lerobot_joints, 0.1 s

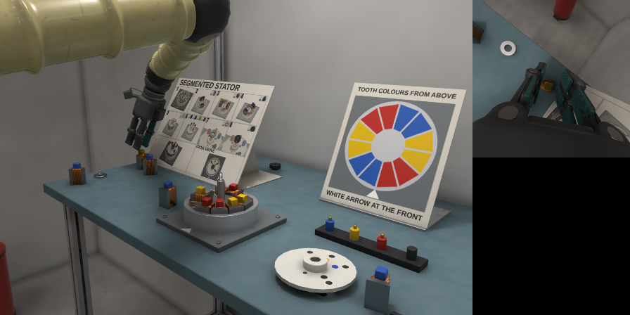R joints 101 6 69 80 -55 -56 -52, 748 261 90, -16 39 -91, 93 38 0, 30. Torso joints 655. Base. Camera 92 -854 368, 67 70 -26, 72 -69 0
{"j1.pos": 101.3, "j2.pos": 6.4, "j3.pos": 68.8, "j4.pos": 79.6, "j5.pos": -54.5, "j6.pos": -55.9, "j7.pos": -52.3, "grip.pos": 27, "t1.pos": 655.0, "forward.pos": 0.0, "left.pos": 0.0, "turn_left.pos": 0.0}

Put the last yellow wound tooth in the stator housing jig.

{"j1.pos": 100.7, "j2.pos": 6.3, "j3.pos": 68.2, "j4.pos": 79.5, "j5.pos": -54.8, "j6.pos": -55.1, "j7.pos": -52.5, "grip.pos": 27, "t1.pos": 655.1, "forward.pos": 0.0, "left.pos": 0.0, "turn_left.pos": 0.0}
